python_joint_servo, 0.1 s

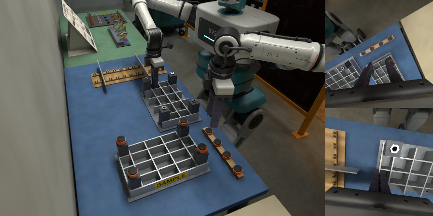R joints 110 40 -114 126 -84 72 -91, 351 -146 39, 1 0 -100, 13 99 0, 4. L joints 142 64 -125 115 115 -94 17, 375 312 193, -1 -1 -100, 47 88 -1, 48. Torso joints 305. Base. Camera 777 705 687, -37 -67 -64, -87 48 0
right.servo_j([1.922, 0.696, -1.995, 2.191, -1.464, 1.261, -1.587])
right.gripper.move(0.004)
left.servo_j([2.481, 1.111, -2.175, 1.999, 2.011, -1.640, 0.290])
left.gripper.move(0.048)
torso.move(0.305)
base.move(0.000, 0.000, 0.000)

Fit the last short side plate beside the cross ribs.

right.servo_j([1.913, 0.694, -2.000, 2.190, -1.475, 1.255, -1.584])
right.gripper.move(0.000)
